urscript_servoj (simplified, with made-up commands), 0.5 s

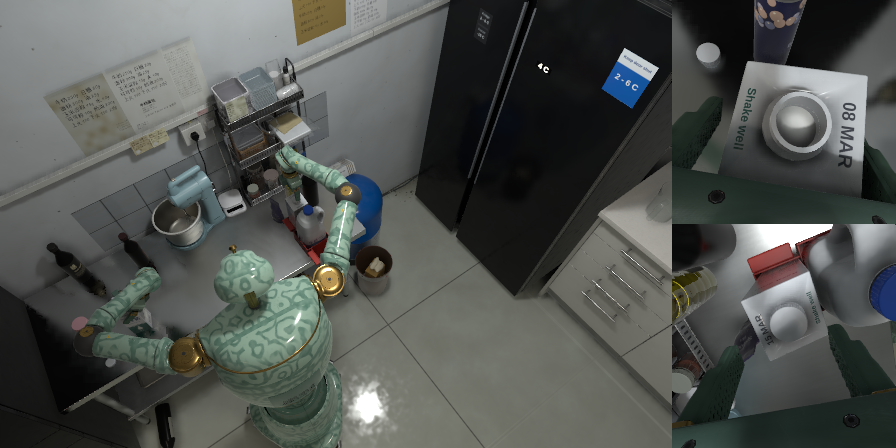R joints 117 48 -110 76 -111 107 85, 560 -355 264, 0 0 -100, -100 5 0, 70. L joints 105 55 -116 110 99 -123 -2, 477 421 158, 14 66 -74, 98 -20 1, 96. Torso joints 324. Base. Camera -548 31 1771, 49 -25 -84, -50 -86 -3
right: servoj([2.0470, 0.8332, -1.9141, 1.3270, -1.9319, 1.8755, 1.4749])
right: rq_move(94)
left: servoj([1.8262, 0.9673, -2.0325, 1.9148, 1.7257, -2.1500, -0.0272])
left: rq_move(33)
set_torso([0.324])
set_base([0.000, 0.000, 0.0000])

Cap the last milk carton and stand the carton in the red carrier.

left: servoj([1.9743, 0.8811, -2.0692, 2.0022, 1.9748, -2.2916, 0.1548])
